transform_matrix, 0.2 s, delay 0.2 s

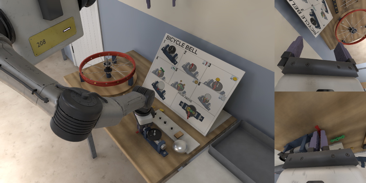R 425 41 841, 0 0 -100, -73 68 0, 8. L 334 377 1239, 15 -7 -99, -92 -37 -12, 94. Base. Camera 695 -477 1539, -38 66 -65, 87 49 -1
right matrix: -0.678 -0.735 0.000 0.425 -0.735 0.678 0.002 0.041 -0.002 0.001 -1.000 0.841; gripper: 0.008
left matrix: 0.359 -0.921 0.152 0.334 -0.926 -0.372 -0.071 0.377 0.122 -0.115 -0.986 1.239; gripper: 0.094
base: 0.000 0.000 0.000

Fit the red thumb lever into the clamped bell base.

right matrix: -0.678 -0.735 0.001 0.424 -0.735 0.678 0.002 0.041 -0.002 0.001 -1.000 0.847; gripper: 0.000
